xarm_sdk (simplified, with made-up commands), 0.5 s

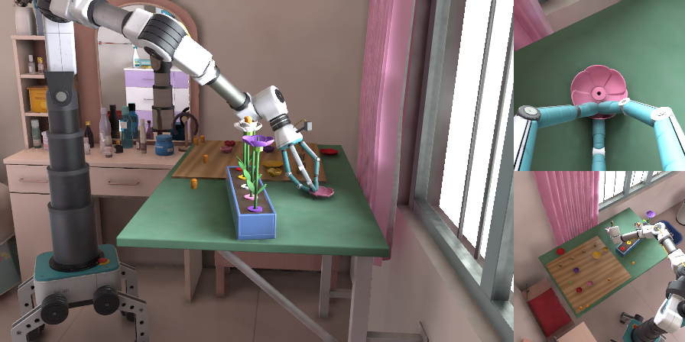R 673 -588 798, 31 -45 -84, -95 -13 -28, 3, tips 0 -7 198, 5 1 198, -10 5 199. Base. Camera 22 -1792 1253, 35 89 -28, 93 -36 2
arm.set_servo_cartesian([673.1, -588.4, 798.1, -161.7, -28.0, -90.8])
arm.set_gripper_position(14)
arm.move_thumb(0.0, -7.0, 198.2)
arm.move_index(4.9, 1.3, 198.5)
arm.move_middle(-10.3, 5.0, 199.5)
base.move(0.0, 0.0, 0.0)

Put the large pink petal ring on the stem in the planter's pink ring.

arm.set_servo_cartesian([668.5, -597.7, 865.1, -159.6, -26.0, -94.6])
arm.set_gripper_position(0)
arm.move_thumb(0.0, -3.0, 197.2)
arm.move_index(-2.1, -0.7, 196.5)
arm.move_middle(-0.9, 1.1, 196.4)
